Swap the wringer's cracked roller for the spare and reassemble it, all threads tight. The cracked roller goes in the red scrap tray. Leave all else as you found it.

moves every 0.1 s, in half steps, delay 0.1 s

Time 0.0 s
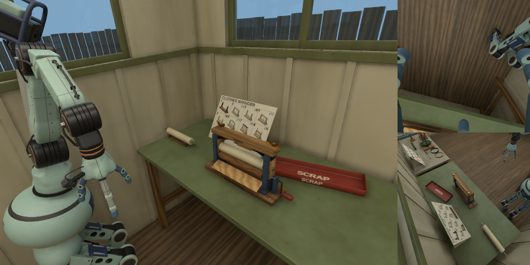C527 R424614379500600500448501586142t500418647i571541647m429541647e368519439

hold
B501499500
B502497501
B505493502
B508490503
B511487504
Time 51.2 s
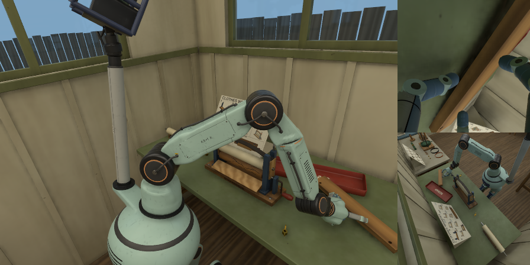C527 R625679404572562531560422515077t500484646i554529647m446530647e542563402

Ri507505499m492505499
Ri507504499m493504499
hold
Ri505503499m494503499
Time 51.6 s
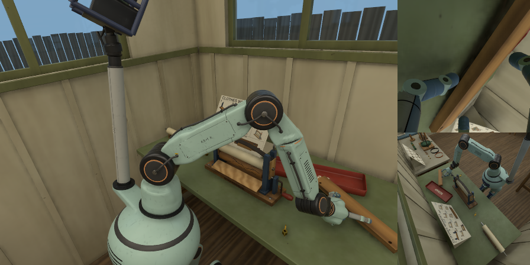C527 R625679404572562531560422515094t500484646i565537647m435537647e542563402

Ri505503499m495503499
Ri505503499m495503499
Ri505503499m495503499
Ri505503499m495503499
Ri505503499m495503499
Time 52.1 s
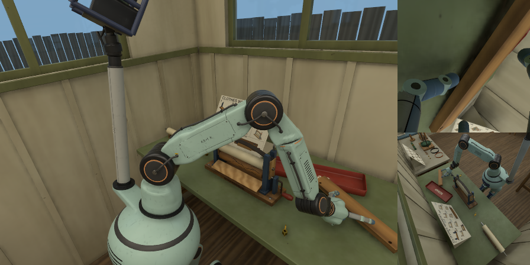C527 R625679404572562531560422515110t500484646i575543645m425543645e542563402

Ri503502499m497502499
R501500504
R502504513502502499500
R505508524
R509510537
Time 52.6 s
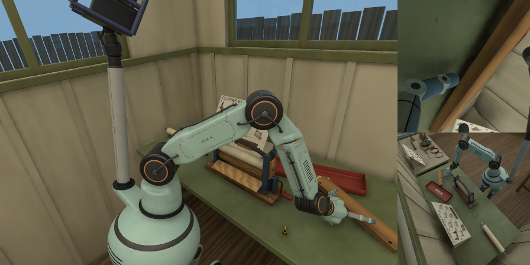C527 R625679406573561531560421513112t500484646i576544644m424544644e542563403

R511508543
R511506546
R512506541
R512504534
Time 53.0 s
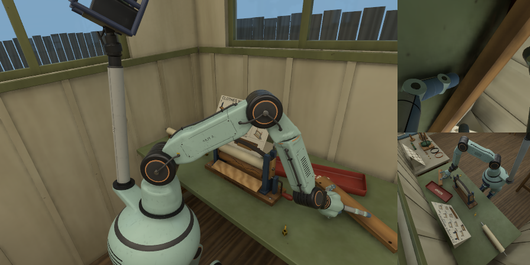C527 R628681415573561531560421514112t500484646i576544644m424544644e543565408

R512502524
R512500516
R511500509
R512500506
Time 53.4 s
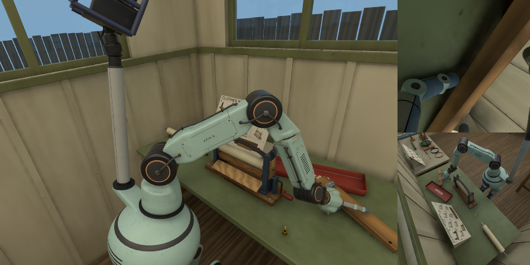C527 R630681420573561531560421514112t500484646i576544644m424544644e544566412

R511500505
hold
hold
hold
R500494500500500503500
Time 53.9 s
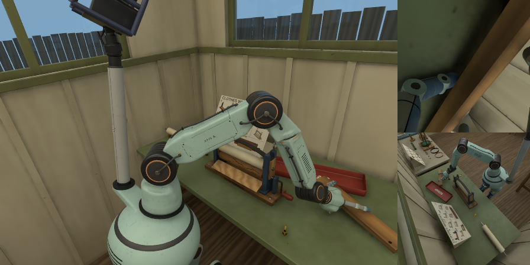C527 R632681421573561531560421514112t500484646i576544644m424544644e544567412

R500488500
R502486499500500503500
R502488499499500506500
R502488499499500506500t500502499
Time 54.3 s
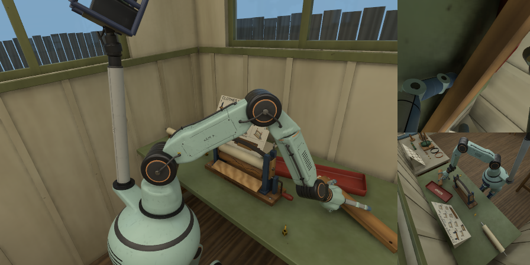C527 R632679421572563531562423514113t500483647i576544644m424544644e543564412

R502486499499500506500t500506498
R504486499t500509497
R506486501500500503500t500511496
R506486501499498506500
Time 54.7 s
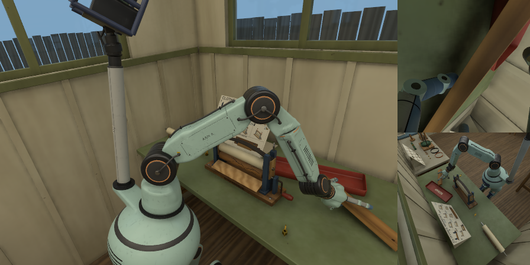C527 R632677421570565530564425514111t500485646i576544644m424544644e542563412

R506486501499498506500
R506488501499500506500t500503498
R507488503
R508488501500500503500
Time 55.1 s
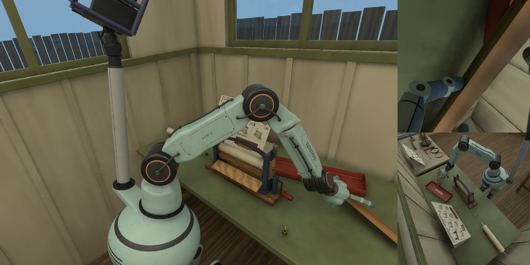C527 R634674421567568530567427515107t500492644i576544644m424544644e541561412

R507490500499500506500
R506494501
R504496502500498503500
R503498500
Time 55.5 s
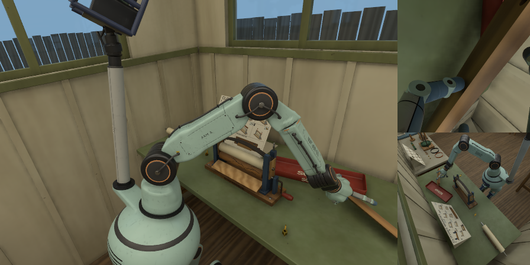C527 R635672421565570530569429515106t500493643i576544644m424544644e540560413

hold
R500500500
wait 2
R501502502
R504506502
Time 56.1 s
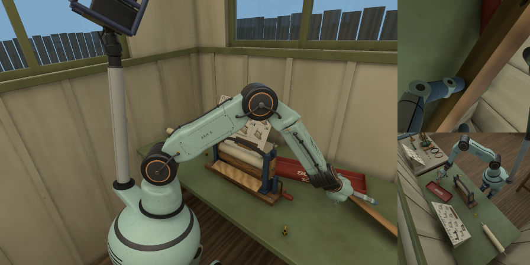C527 R636672421565570530569430516106t500493643i576544644m424544644e540560412

R504506502
R504506502
hold
hold
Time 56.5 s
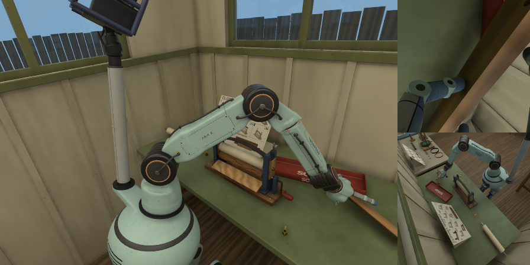C527 R636673421564570530569430516106t500493643i576544644m424544644e541561413

hold
hold
Ri495497501m504498501
Ri485492506m512493505
Ri483490507m517490507
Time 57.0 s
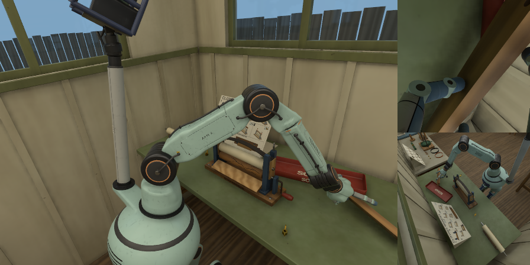C527 R636673422565570530569430516102t500493643i573542645m426543645e541561413

Ri483490505m517490506
Ri483490504m517490505
Ri483490503m517490503
Ri484491501m515491502
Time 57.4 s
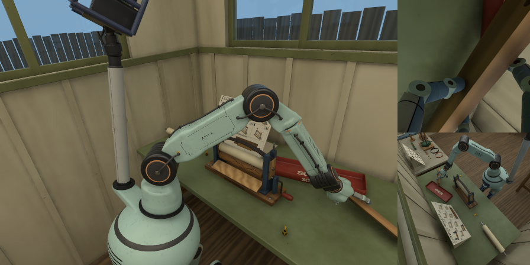C527 R636673422565570530569430516072t500493643i553531651m445532652e541561413

Ri484491500m512493500
Ri484490499m513492499
Ri484488498m513492499
Ri486487497m513491498
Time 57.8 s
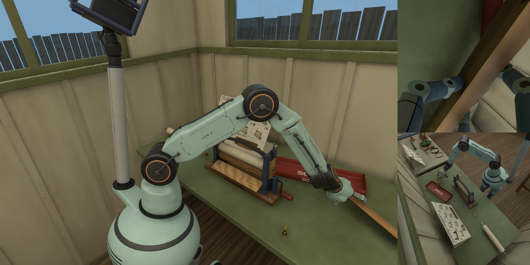C527 R636673422565570530569430516051t500491644i537524652m460524652e541561413

Ri491487498m511490498
Rt500505498i495489498m506491498
R500498500
R500496500
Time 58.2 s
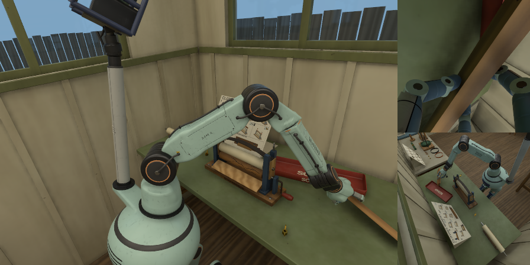C527 R636673421565570530569430516044t500487645i533520651m467521651e541561413

R499490498
R494486499
R493486500497500507500
R496488501496500512500
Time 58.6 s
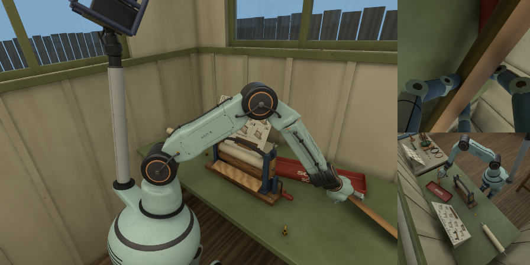C527 R635671421564571530570430516043t500486646i532519651m468520651e540560413

R499490498497500510500
hold
hold
hold
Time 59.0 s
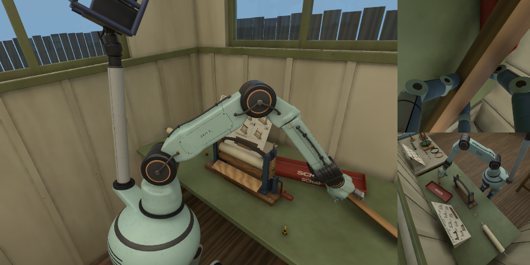C527 R635670421560575529573434517043t500486646i532518651m468520651e539558413

R497496502497500507500
R496494501495500513500
R493492497494500516500
R489492495494500519500
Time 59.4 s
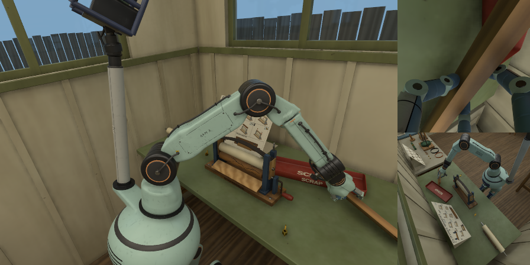C527 R634669421554580527578441519043t500486646i532518651m468520651e539557413

R484492494492500523500
R484492494490500524500
R480494492489500525500
R477498492489502525500
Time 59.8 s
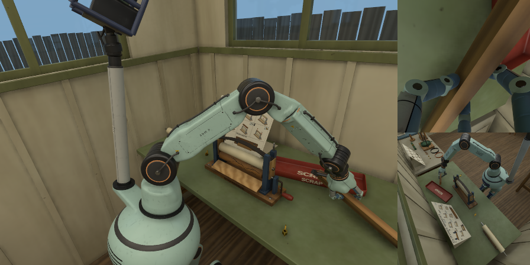C527 R631668420542588522586454523043t500486646i532518651m468520651e538557414

R477500492487502526500
R477504492486502529500
R474506491485502530500
R474508491484504529500
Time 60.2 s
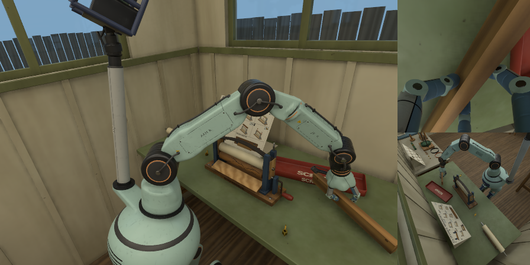C527 R626668418523596514593474525043t500486646i532518651m469520651e539558415

R475510493484504529500
R475510493486504529500
R475510493486504529500
R475508493485502528500
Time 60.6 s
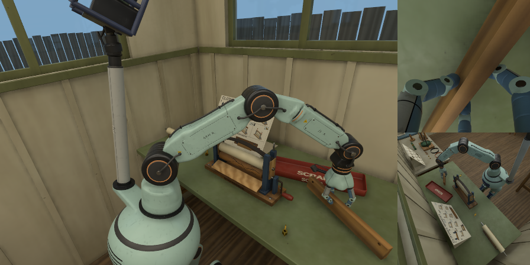C527 R620671416503600503597497524043t500486646i532518651m469520651e542563417

R478506493485502528500
R481506494487504526500
R482506496490504527500
R482504496491504526500
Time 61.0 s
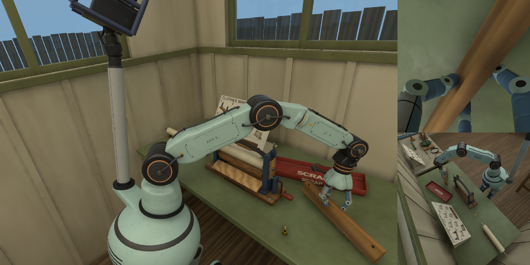C527 R615673414482598493596519522043t500486646i532518651m469520651e546572418

R487504495493504522500
R490502497495502521500
R494500499497502520500
R497500500497502517500
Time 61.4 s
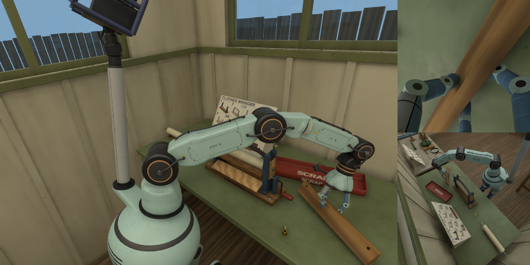C527 R611673414466593489592535519043t500486646i532518651m469520651e550583418

R499500498497500510500
hold
hold
hold
R501504502498500501500
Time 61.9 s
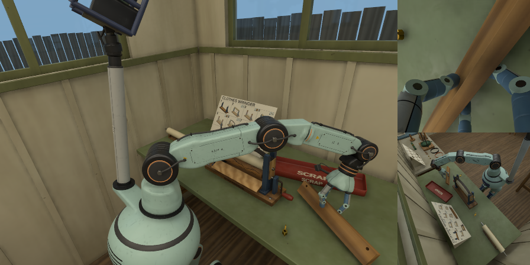C527 R611673413461591488590541518043t500486646i532518651m469520651e552591418

R500506503496500501500
R500506503494500502500
R502502503496500501500
R501502502
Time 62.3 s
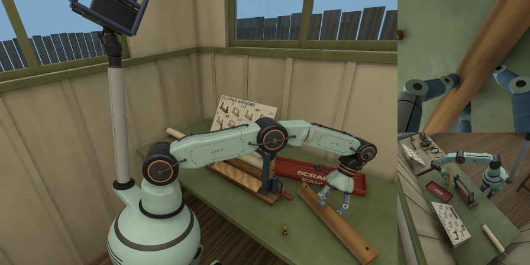C527 R611675414460591485589542517043t500486646i532518651m469520651e552594418

hold
hold
Rt500493500i505503500m495503500
Rt500487501i508504500m492504500
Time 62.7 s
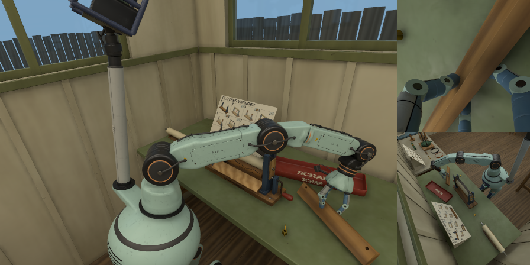C527 R611675414460590485589542517043t500486646i532518651m469520651e552594419

Rt500487500i510506500m490506500
R500502500t500484501i505503499m495503499
Rt500482501i499500499m500499499
Rt500481501i496498500m505495499
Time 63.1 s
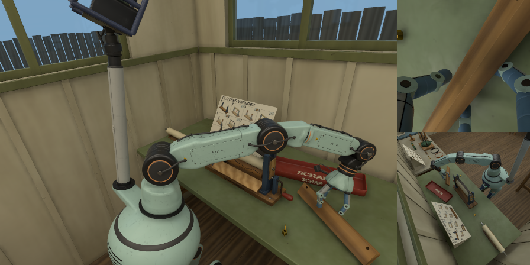C527 R611675414460590485589542516065t500472647i540523651m461526651e552594419

Rt500481499i496498500m509492498
Rm511491498
Rt500493499m510493499
Rm501500501
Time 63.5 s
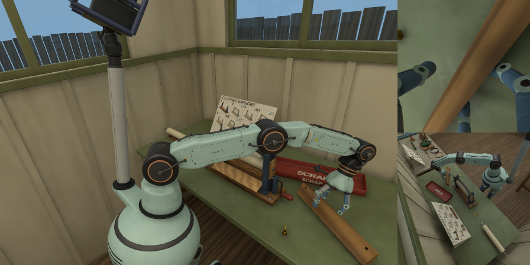C527 R611675414460590485589542516070t500448647i536521651m470518649e552595419

Ri500500499m495504501
Rt500499500i500500498m492505499
Ri501501497m493504498
hold
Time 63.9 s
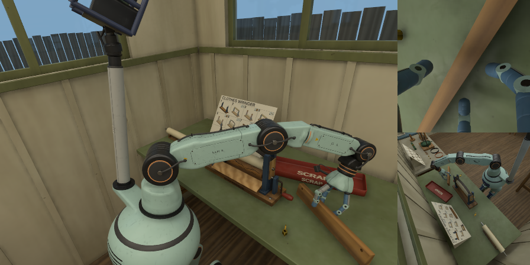C527 R611675414460590485589542516072t500447646i536520650m468520650e552595419

Rm497501498
Ri501501499
hold
hold
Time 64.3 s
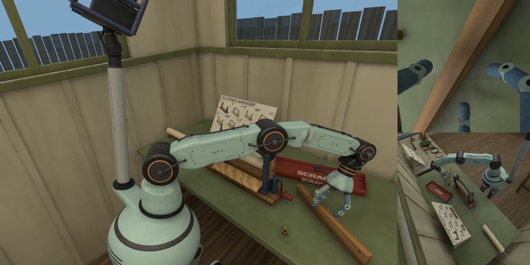C527 R611675414460590485589542516076t500446646i537521647m464522647e552595419

R497504500502500499500t500510500i495497500m504497500
R496506498503500498500t500512500
R496506498505500497500t500512500m504497500
R496506498505500494500t500504500i498499499
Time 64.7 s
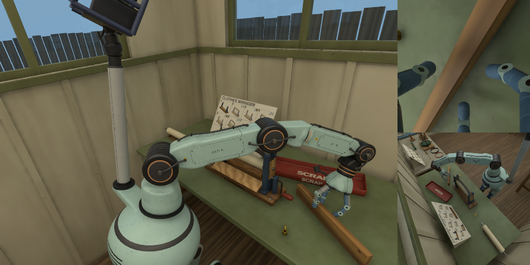C527 R611676414461591486590541517068t500454647i534520647m466520647e552593418

R494508499505500494500t500507499i489494497m511494497
R494508499507498495500t500505500i499499500m502499500
R496508498507498495500
R496506498505500497500
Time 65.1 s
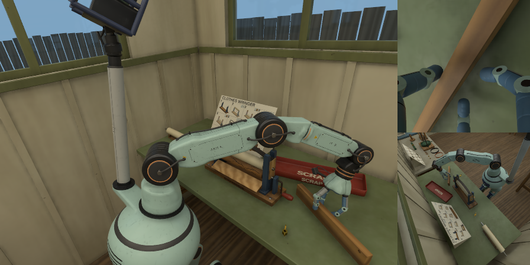C527 R610678414465593490591537520052t500463646i528516646m472516646e551586418

R497504500505500497500
Ri501501500
R504500502
R508498501
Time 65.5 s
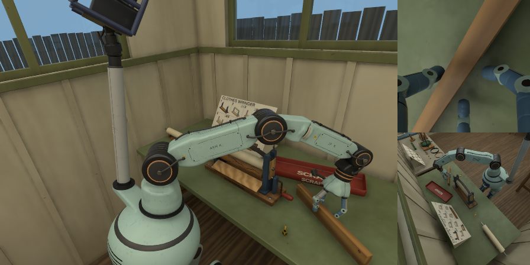C527 R609679413467594492592534520056t500464647i531518647m469518647e550584417

R511496502
R508496501
R510496503t500501500
R510496503
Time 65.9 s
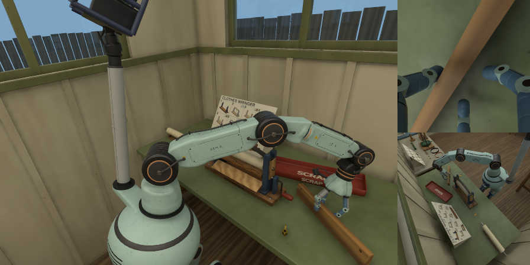C527 R611678414467594492592534520056t500463647i531518647m469518647e551587417

R510496503
R508496501
R508496501
R510498500
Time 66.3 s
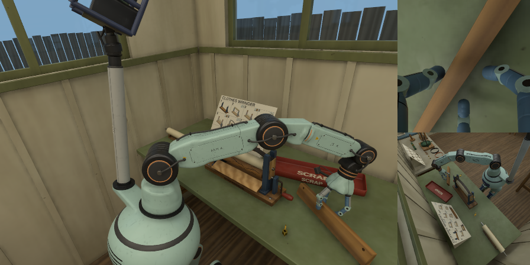C527 R613677414467594492592534521056t500464647i531518647m469518647e552589417

R508498501
R508498501
hold
hold
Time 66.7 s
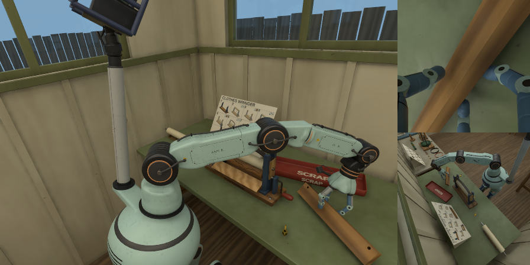C527 R615677415467594492592534520056t500464647i531518647m469518647e552594417

R500500500
Rm499500500
Rt500494500i505502500m494502500
R500504500t500483500i515508500m482510499
R500506500t500482500i517509500m478512499
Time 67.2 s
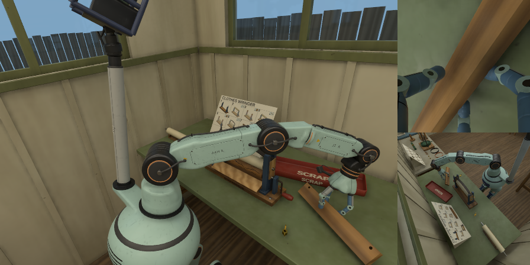C527 R615677415467594492592534521058t500463647i532519647m468519647e552594417

R503508500i516509499m479511498
R503506500i511506499m491505499
R504506502i507503499m501499500
R504508502500500497500t500499500i504501499m506497501
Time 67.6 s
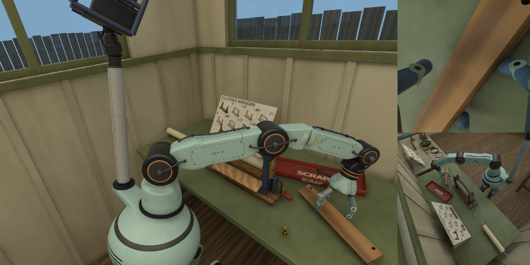C527 R616678415466594492592534520100t500446647i550529647m446531646e553596417

R503510500i498499500m506496501
R503510500500500497500i496498501m505496501
R503510500
R503508500i497498500m503497500
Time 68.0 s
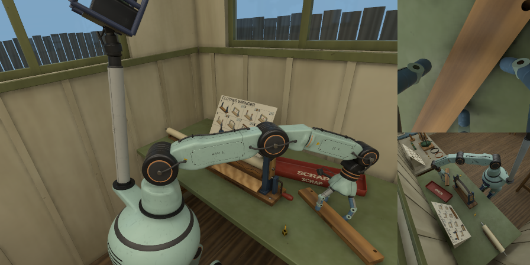C527 R617680415468594492592533521098t500445647i551530646m451529647e553597417

R503506500502500499500i498499500
R504504499502500496500
R506502501
R507500503500500497500m499501500
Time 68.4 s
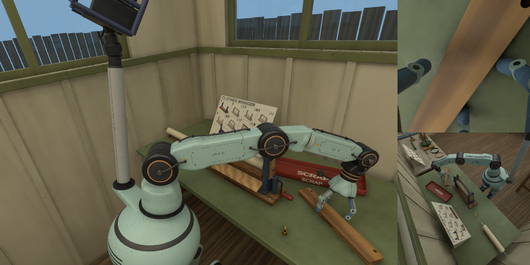C527 R617681415470595493593531521094t500445647i548528647m454526647e553597416

R507500503500500497500m498501500
R503500500500500497500
R503502500m499501500
R506500501500500497500
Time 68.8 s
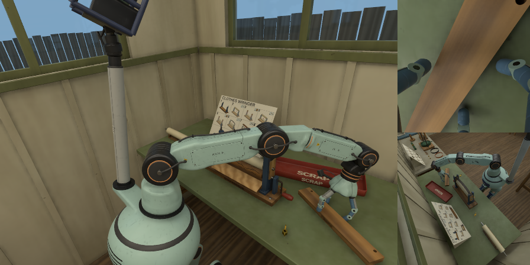C527 R618681416471596494593529521094t500444647i548528647m453527647e553597417

hold
R503496500
R503492500
R500486500
